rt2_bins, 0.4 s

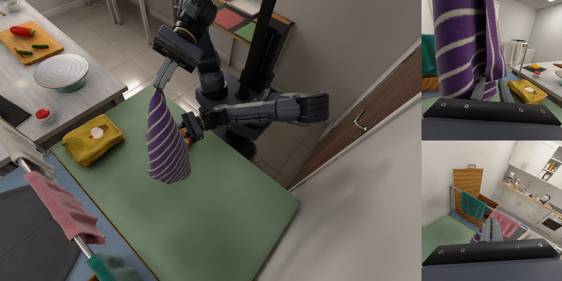R 565 58 1402, 90 26 -34, 39 -82 42, 2. L 545 21 1106, 90 -42 -11, -42 -91 0, 29. Base. Camera 773 366 1747, -43 -29 -86, -65 75 7

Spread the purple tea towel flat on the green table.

0 128 128 128 128 128 128 255 128 128 128 128 128 128 187 128 128 128
